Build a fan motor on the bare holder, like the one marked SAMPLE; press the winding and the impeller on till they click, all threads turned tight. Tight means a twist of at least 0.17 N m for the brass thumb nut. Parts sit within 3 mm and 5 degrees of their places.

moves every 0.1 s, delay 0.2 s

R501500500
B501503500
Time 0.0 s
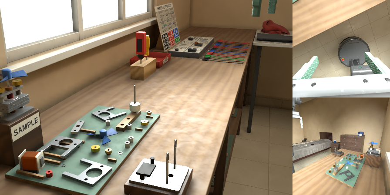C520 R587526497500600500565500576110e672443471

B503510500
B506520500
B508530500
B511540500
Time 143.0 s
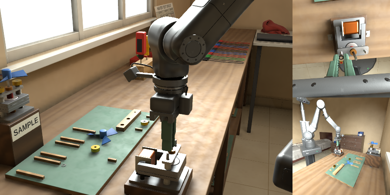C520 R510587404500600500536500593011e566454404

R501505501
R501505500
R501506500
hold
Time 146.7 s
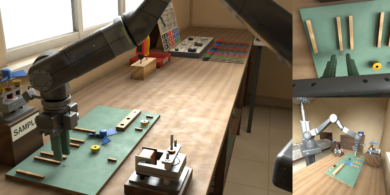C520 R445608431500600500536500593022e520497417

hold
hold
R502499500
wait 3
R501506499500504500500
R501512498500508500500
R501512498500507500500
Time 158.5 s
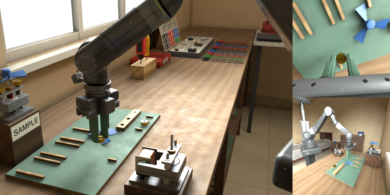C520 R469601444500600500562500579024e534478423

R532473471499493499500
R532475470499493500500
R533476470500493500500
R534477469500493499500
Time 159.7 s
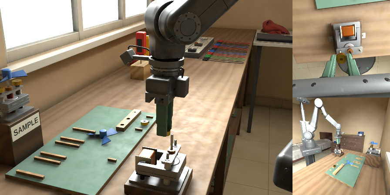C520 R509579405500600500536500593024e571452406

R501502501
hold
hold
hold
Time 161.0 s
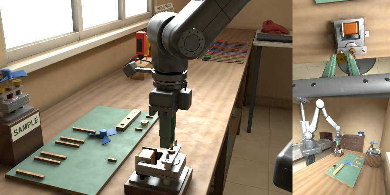C520 R510584405500600500535500594024e568453405

R501504501
R501505501
R501507501
hold
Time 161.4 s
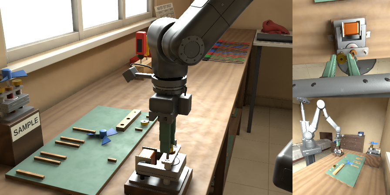C520 R510587404500600500535500594024e566454404

hold
R501499500
hold
R501500500500496500500
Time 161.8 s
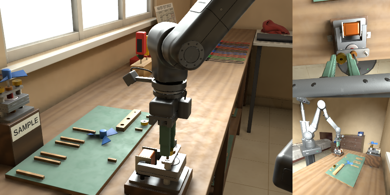C520 R510589405500600500535500594024e564455404

R501500500500476500500
R501499500500455500500
R501499501500445500500
R501500501500443500500
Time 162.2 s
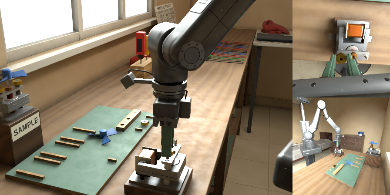C520 R510589404500600500511500599024e564455404

R501500500500443500500
R501500500500443500500
R501499500500442500500
R501499501500442500500
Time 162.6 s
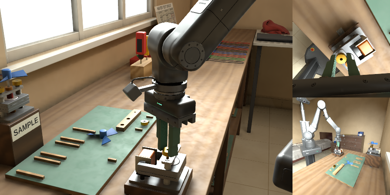C520 R510589404500600500432500574024e564455404

R501500501500443500500
R501500501500443500500
R501500501500443500500
R501500501500446500500
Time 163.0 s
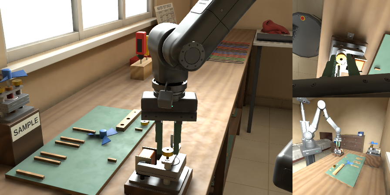C520 R510589404500600500400500496024e564455404

R501502501500466500500
R501504501500492500500
R500503501500521501500
R500501501500543501500
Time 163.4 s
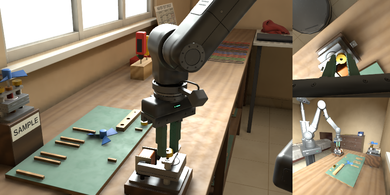C520 R510590404500600500421500439024e564456403

R500501501500553500500
R500501501500555500500
R500501501500555500500
R500501501500555500500
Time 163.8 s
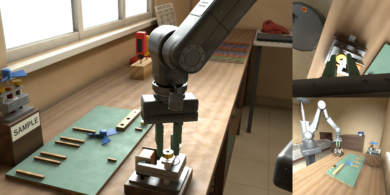C520 R510590404500600500400500496024e563456403

R500501501500556500500
R500501501500556500500
R500501501500555500500
R501501501500555500500
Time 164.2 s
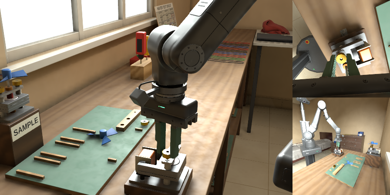C520 R510590404500600500429500570024e563456403

R501501501500555500500
R501501501500555500500
R501501501500556500500
R501501501500556500500
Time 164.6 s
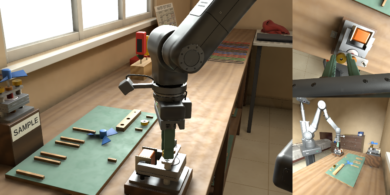C520 R510590404500600500502500600024e563456403

R501501501500555500500
R501501501500555500500
R501501501500555500500
R501501501500555500500
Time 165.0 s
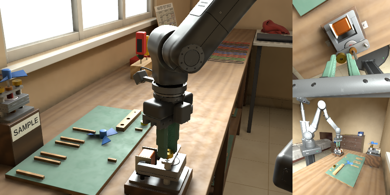C520 R510590405500600500575500567024e563456403

R501501501500556500500
R501501500500556500500
R501501500500555500500
R500501500500555500500
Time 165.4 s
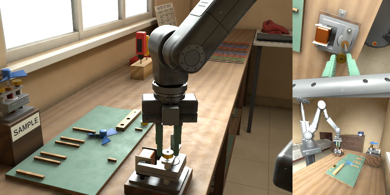C520 R510590405500600500600500491024e563456403

R500501500500555500500
R500501500500552500500
R500501501500533500500
hold
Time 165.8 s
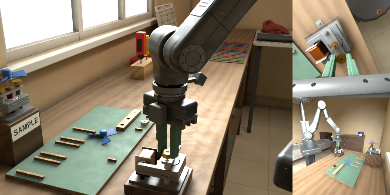C520 R510590404500600500562500422024e563456403

hold
R500501501500501500500
hold
R500501501500500500510
R500501501500500500503
R500500501500500500500
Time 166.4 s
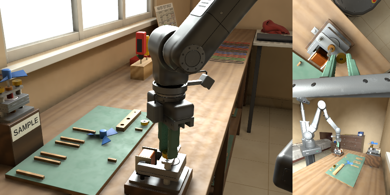C520 R510591404500600500546500411024e563456403

R500495500500495500500
R501490500500487500500
R501492500500470501504
R500497499500454500500
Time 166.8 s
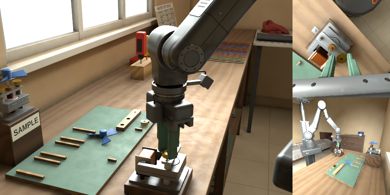C520 R510590404500600500549500413027e563456403

R500500499500447500500
R501500500500445500500
R502500501500445500500
R502499501500445500500
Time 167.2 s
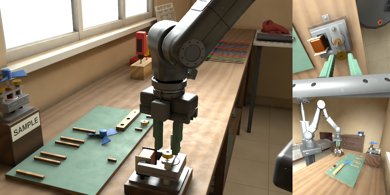C520 R510588404500600500590500457031e565455404

R501500501500445500500
R501500500500446500500
R502500500500446499500
R502499501500445500500
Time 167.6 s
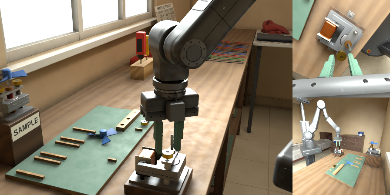C520 R510588404500600500593500537031e565455404

R501499502500445500500
R501499501500445500500
R501500501500445500500
R501500501500445500500
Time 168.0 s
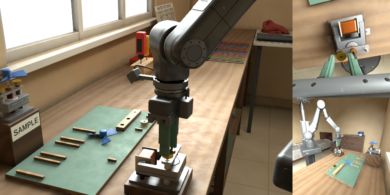C520 R511588404500600500536500593031e565455404

R501500501500445500500
R500499501500445500500
R500499501500446500500
R500499501500446500500
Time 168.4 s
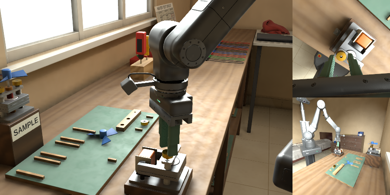C520 R511588404500600500455500589031e565455404

R501500501500445500500
R500500501500445500500
R500499501500445500500
R500499500500445501500
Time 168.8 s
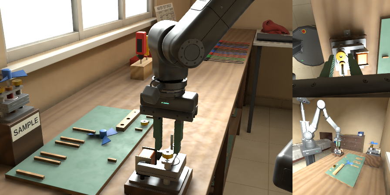C520 R510588405500600500404500528031e565455404

R500499500500445501500
R501500500500445500500
R501500500500445500500
R500499500500446500500
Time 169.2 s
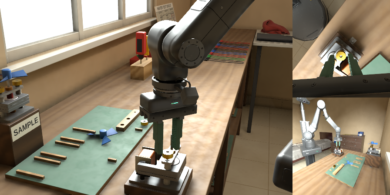C520 R510588405500600500415500448031e565455404

R500499500500446500500
R501500500500449500500
R501504500500468500500
R501507500500489500469
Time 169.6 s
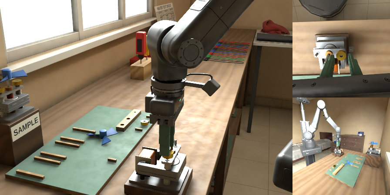C520 R510588405500600500480500402031e565455404

R501505500
R501501501
hold
hold
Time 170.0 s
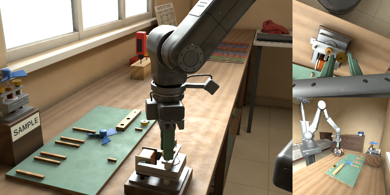C520 R510590404500600500509500400031e563456403

hold
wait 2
R501500501500523500500
R501500501500546500500
R501500501500555500500
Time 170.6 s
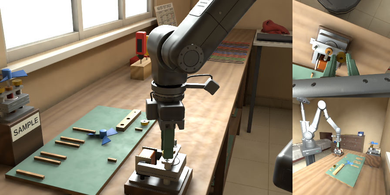C520 R510590404500600500508500400022e563456403

R501500501500556501500
R501500501500556501500
R501500501500555500500
R501500501500555500500
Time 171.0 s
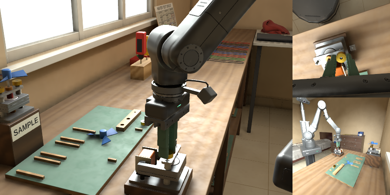C520 R510590405500600500437500422023e563456403

R501500500500556500500
R501500500500556500500
R501500500500556500500
R501500500500556500500
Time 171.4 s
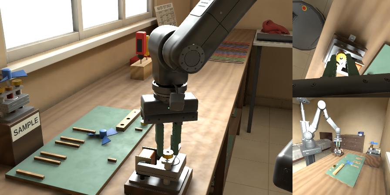C520 R510590405500600500400500494022e563456403

R501500500500556500500
R500500500500555500500
R500500500500555500500
R500500500500556500500
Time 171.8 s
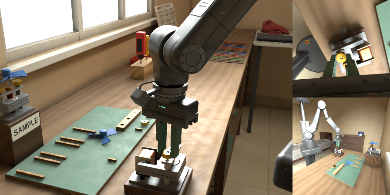C520 R511591405500600500429500571022e563456403

R500500500500556501500
R500500500500556501500
R500500500500556500500
R499500500500556500500
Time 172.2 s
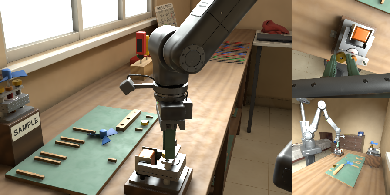C520 R511591404500600500505500600022e563456403

R499500501500555501500
R499500501500555501500
R499500501500556500500
R499500501500556500500
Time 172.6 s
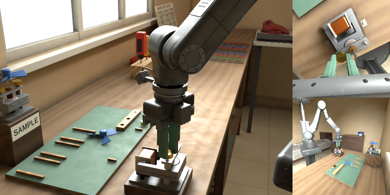C520 R511591404500600500578500563022e563456403

R500500501500556501500
R500500501500556500500
R500500501500556500500
R500500502501556500500
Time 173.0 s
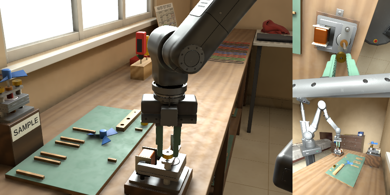C520 R510591404500600500599500484022e563456403

R500500502501552500500
R500500501500532500500
R501500501500511500500
hold
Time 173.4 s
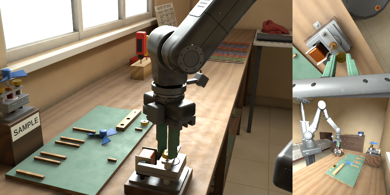C520 R510591404500600500555500417022e563456403

hold
R501500501500500500510
R501500501500500500504
R501499501500499500500
R501495501500494500500
R501492501500487501497
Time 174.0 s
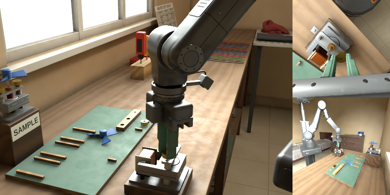C520 R510591404500600500547500412022e563456403

R501494500500470501500
R501497499500454500500
R500499499500447500500
R501500500500445500500
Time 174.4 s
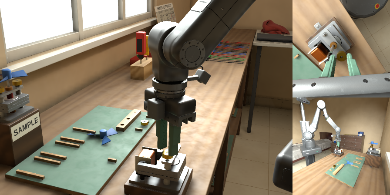C520 R510589404500600500566500425026e565455404

R502500501500445500500
R502499501500445500500
R501499501500445500500
R501500500500445500500
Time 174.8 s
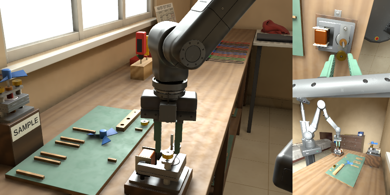C520 R510589404500600500600500497029e565455404

R501500500500445500500
R502499501500445500500
R502499502500446500500
R501500501500446500500
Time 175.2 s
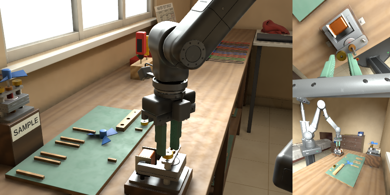C520 R510589404500600500570500572029e565455404

R501500501500445500500
R501499501500445500500
R501499501500445500500
R500500501500445500500
